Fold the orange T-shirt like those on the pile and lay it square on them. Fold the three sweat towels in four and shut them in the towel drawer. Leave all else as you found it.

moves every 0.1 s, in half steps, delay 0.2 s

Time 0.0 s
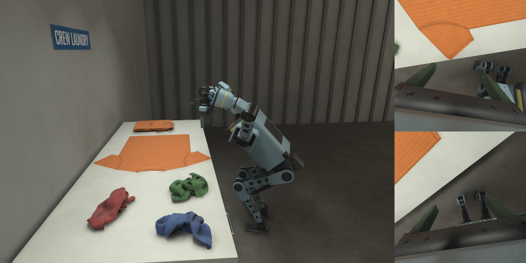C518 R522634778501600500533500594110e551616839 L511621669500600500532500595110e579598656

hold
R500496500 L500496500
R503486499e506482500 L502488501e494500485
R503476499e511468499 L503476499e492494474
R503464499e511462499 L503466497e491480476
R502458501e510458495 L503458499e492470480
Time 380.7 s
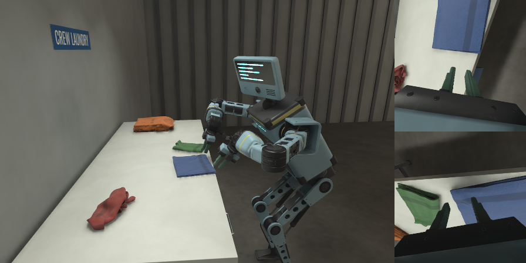C518 R509659658472594519512523403051e532599724 L523656584441578518581558513024e576610500

hold
hold
hold
R504498495498510499500 L501498498499504497500
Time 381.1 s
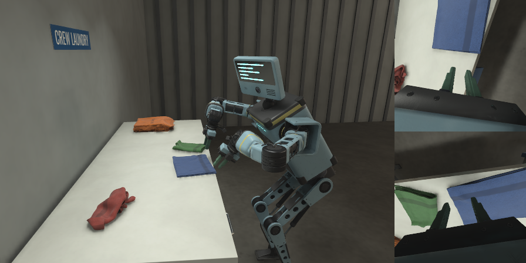C518 R509654656474596510512513402051e533599727 L523656584441578518581558513024e576610500

R508496488496518499500 L502496494497506497503
R511494480497526497500 L502494488495510496500
R514492477495534496500 L503492486495514496500
R515492474493536496500 L503492486493514496500
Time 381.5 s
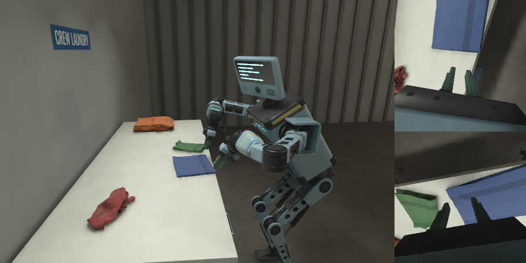C518 R510653654475596510503511401051e532599724 L523656583443580519582556510027e578609499

R517492474493536496500e494488475 L503492486493512496503
R517494474493536496500 L502494488494514494500
R518494472493536496500 L502494488494514494500
R520496473493536496500 L502494488494514494500
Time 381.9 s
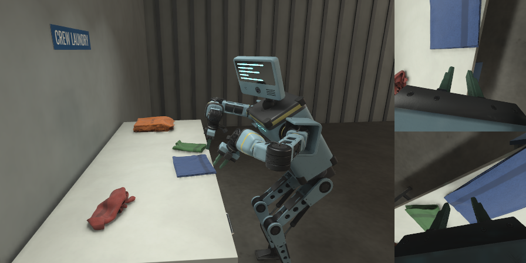C518 R514652648481598512476507403051e530597718 L524654580448583521584554498030e581607497

R521496475493534496500 L502496488493514496503
R520496473492534497500 L502496488493514496500
R520496473492536497500 L502496488494512494500
R520498471493536496500 L501498490494512494500e502486501
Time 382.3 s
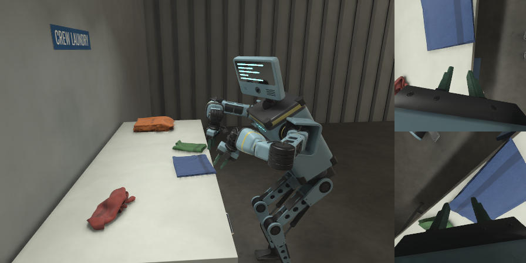C518 R518651642487599511450503413051e529597713 L524653578454586522586550486033e583605496

R522498472493536496500 L503498491493514496503
R522498472493534496500 L503498491493514496500
R522500472493534496497 L503498492494514494500
R522500472493536496497 L502498494494514494500
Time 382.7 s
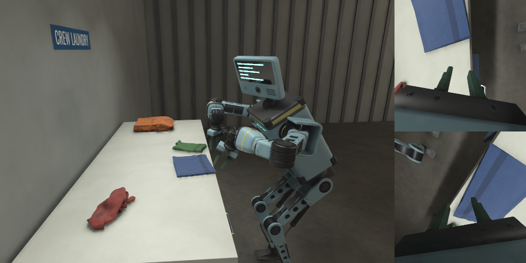C518 R523650636492599508428500430051e528598708 L525652575460589522586545475036e584603496

R522500472493536496500e498494480 L502500494493514496503e496498501
R522500472493536496500 L502500494493512496500
R525498470493536496500 L502500494492512493500
R525498470493536496500 L501500496492514493500
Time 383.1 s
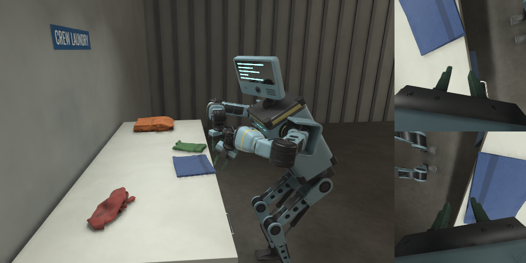C518 R528650630497600504412499452048e527597703 L526652574466592521584540463039e583603496

R523500470493534496500 L501502498493514496500
R522502472496534499500 L500502500493514496500
R524502472498536499500 L502502501494514494503
R527502471500536500500 L503502499494514494500
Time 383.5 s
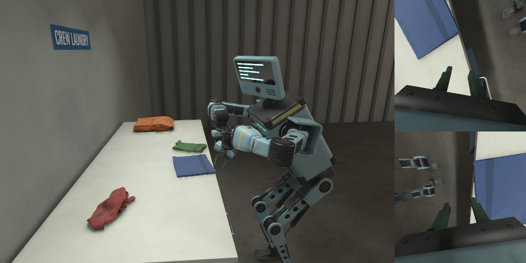C518 R533650623500600500402500478048e527597699 L526652573472594519581534453039e581602497

R527504471500536500500e502486469 L503502499492516493500
R527506471500538500500 L503504499491516495500e489490509
R526504473500538500500 L503504499493514496500
R527506471500536500500 L501504498494514494500
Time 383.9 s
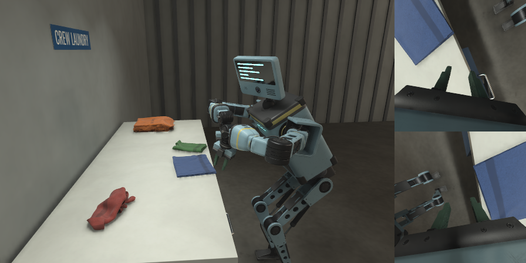C518 R539651616500600500400500506048e527595691 L526653573479596517577527441042e579601499

R527510471501536498500 L503508499492516493503
R529508472499536497500 L502508501491516495500
R531508470498536499500 L502508501492514493500
R531510470500536500500 L502508501492514493500
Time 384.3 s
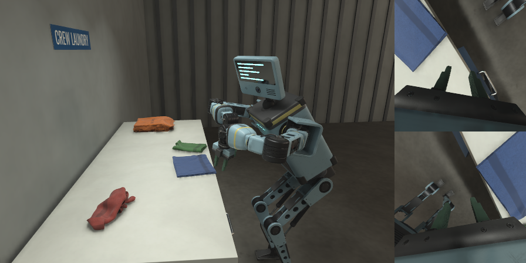C518 R545652610500600500406500534048e527595684 L527654573485598513570520432045e576600501

R531512470500536500500 L501508498493516496500
R533512471500536500500 L501510498493516496500
R533512471500536500500 L502510501492514493503
R531514470500536500500 L501510503492514493500
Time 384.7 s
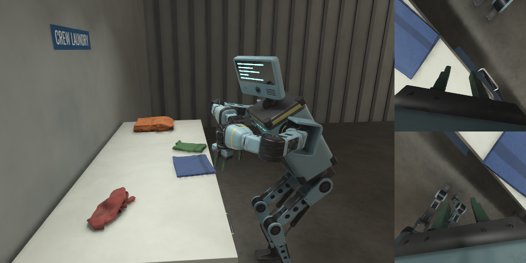C518 R552654603500600500419500559048e529595675 L527656573491599509562513423045e573600503

R534514469500536500500e514494460 L501510503494516494500
R536514470498536499500 L502510501494516494500e488496511
R533514471498536499500 L502508501493514496500
R525510477500528500500 L499506502492510497500
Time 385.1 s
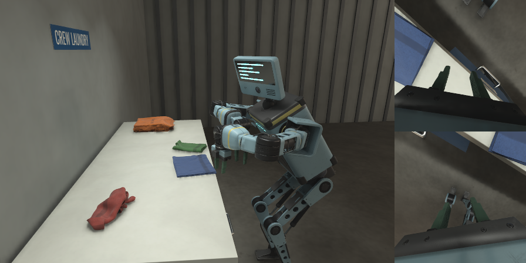C518 R559658596500600500439500579048e532594666 L527658573497600504553505415048e570600506

R518510485500518500500 L500510500495508496500
R509504492500510500500
hold
hold
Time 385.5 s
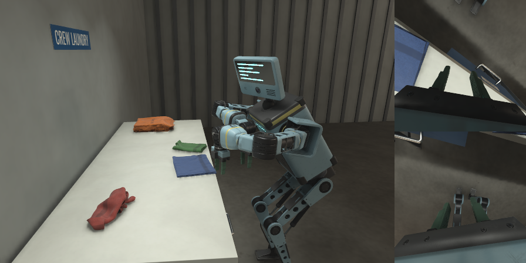C518 R564660592500600500455500589048e534594661 L527660573500600500547500412048e568600508

hold
R501500498e493528502
Re491550501
R500500500e490556503
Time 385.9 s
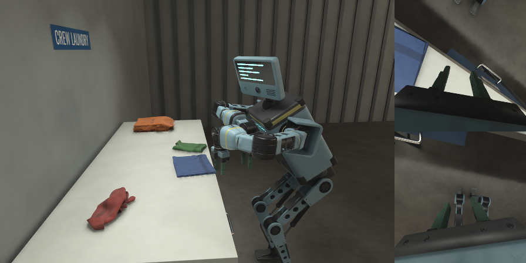C518 R564660592500600500455500589048e533596661 L527660573500600500547500412048e568600508

Re493558502
Re496554499
R501500498
hold
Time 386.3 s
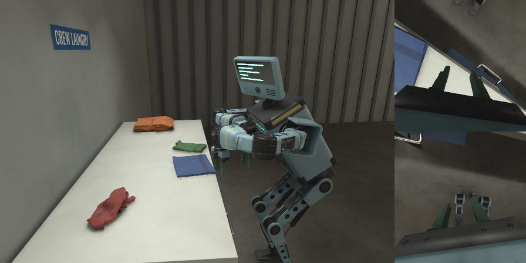C518 R564660592500600500455500589048e532609661 L527660573500600500547500412048e568600508

R500498500
hold
R500500500498500499500
hold
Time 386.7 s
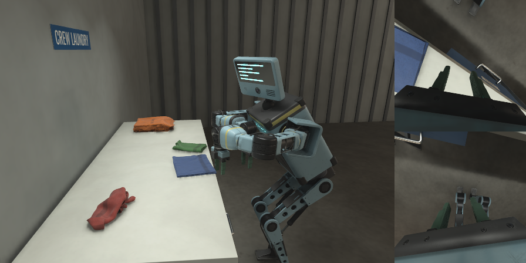C518 R564660592500600500455499589048e532609661 L527660573500600500547500412048e568600508

B507501494
B520503482
B535504468
B547505457
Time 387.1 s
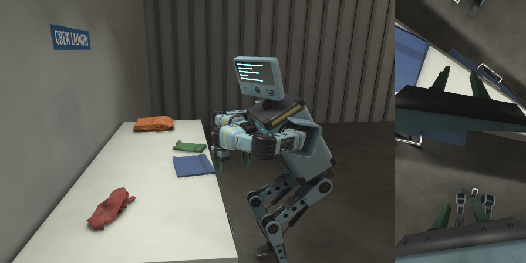C518 R561659593499600500457500590048e529609663 L524659575499600500545500410048e561600508

B554506452
B556506450
B553505452
B545505459
